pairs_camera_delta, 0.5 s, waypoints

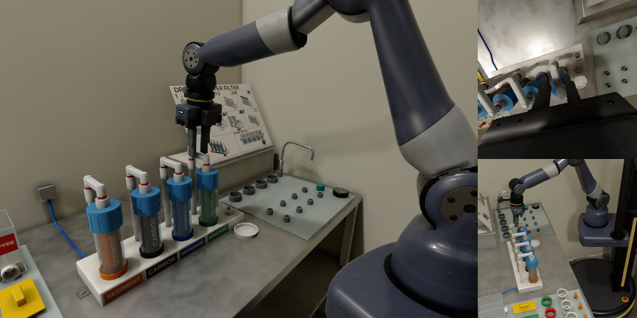R -106 -23 679, -10 92 38, 67 -22 71, 29. Base. Camera 418, 1 -95 -31

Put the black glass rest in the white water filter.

position x=+85 y=-32 z=+31 rotation rx=-0.3 ry=-1.7 rz=-1.5 grip=+42 | base forward=+0 left=+0 turn_left=+0.0
